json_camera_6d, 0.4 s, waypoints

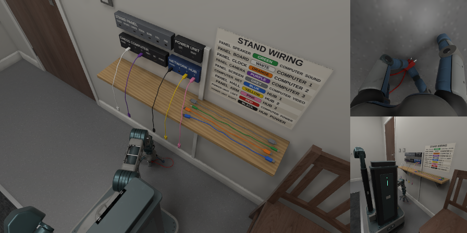R -190 352 1831, 0 60 80, 0 -80 60, 6, tips 0 -14 153, 97 0 156, 0 11 153, -97 0 156. Base. Camera 1693, 0 -61 -80
{"arm": {"position": [-0.190, 0.352, 1.831], "rotation": [-1.000, -0.002, -0.002, 0.000, -0.797, 0.604], "gripper": 0.006, "thumb": [0.000, -0.014, 0.153], "index": [0.097, 0.000, 0.156], "middle": [0.000, 0.011, 0.153], "ring": [-0.097, 0.000, 0.156]}, "base": [0.000, 0.000, 0.000]}

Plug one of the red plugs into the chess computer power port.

{"arm": {"position": [-0.190, 0.357, 1.836], "rotation": [-1.000, -0.010, 0.004, 0.011, -0.797, 0.604], "gripper": 0.009, "thumb": [0.000, -0.015, 0.153], "index": [0.098, 0.000, 0.156], "middle": [0.000, 0.013, 0.153], "ring": [-0.097, 0.000, 0.156]}, "base": [0.000, 0.000, 0.000]}
